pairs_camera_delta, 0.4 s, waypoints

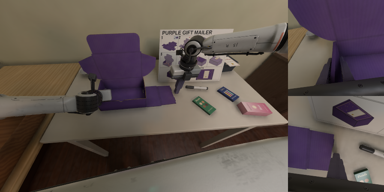R 193 -29 569, 0 62 78, 99 -8 6, 0. L -247 -29 569, -23 -20 95, 97 -11 21, 25. Base. Camera 1236, 0 -62 -78

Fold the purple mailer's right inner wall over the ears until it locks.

R: position x=-6 y=+12 z=+18 rotation rx=+0.1 ry=+0.7 rz=+0.7 grip=+2 | L: position x=-4 y=+7 z=+14 rotation rx=+0.8 ry=-2.5 rz=-0.3 grip=-3 | base forward=+0 left=+0 turn_left=-0.1
